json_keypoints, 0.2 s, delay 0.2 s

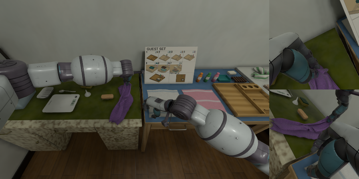R 577 -95 823, 12 10 -99, 78 61 15, 40, tips 21 28 153, 30 88 154, 6 88 155. L 831 56 842, 5 2 -100, -98 -21 -6, 0, tips 18 -47 153, 30 -62 155, 5 -63 155. Base. Head 0 46. Camera 216 0 1396, 70 0 -72, 0 -100 0
{"right": {"points": [562.5, -107.2, 941.2, 553.4, -113.5, 818.1, 599.6, -77.0, 827.2], "thumb": [21.0, 28.1, 153.2], "index": [29.8, 88.1, 154.4], "middle": [6.1, 87.9, 154.6]}, "left": {"points": [824.6, 54.0, 961.7, 821.2, 53.7, 841.3, 840.7, 58.0, 842.4], "thumb": [18.3, -47.2, 152.9], "index": [30.4, -62.3, 154.8], "middle": [5.1, -63.0, 154.7]}, "base": [0.0, 0.0, 0.000], "head": [-0.002, 0.800]}

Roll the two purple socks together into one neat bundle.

{"right": {"points": [562.5, -107.1, 941.0, 553.2, -113.5, 817.8, 599.7, -76.8, 827.0], "thumb": [20.9, 27.5, 153.5], "index": [29.8, 88.4, 154.5], "middle": [6.1, 87.3, 154.0]}, "left": {"points": [832.5, 55.2, 938.3, 831.5, 55.1, 817.9, 850.8, 60.1, 819.4], "thumb": [25.6, -80.5, 138.6], "index": [28.2, -39.1, 143.7], "middle": [6.5, -51.4, 148.0]}, "base": [-0.1, 0.0, 0.000]}
